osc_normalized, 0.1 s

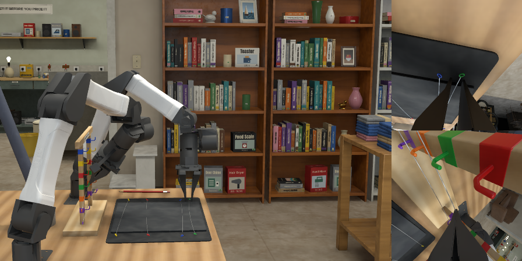R 142 48 930, -58 38 -72, -79 -4 61, 0. L 420 221 837, 1 -41 -91, 100 5 -1, 16. Camera 431 -1500 1303, 1 99 -14, 100 -1 0

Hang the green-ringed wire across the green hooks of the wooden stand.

[0.002, 0.004, -0.031, 0.000, 0.000, 0.000, 1.00, 0.000, 0.000, 0.000, 0.000, 0.000, 0.000, 0.57]
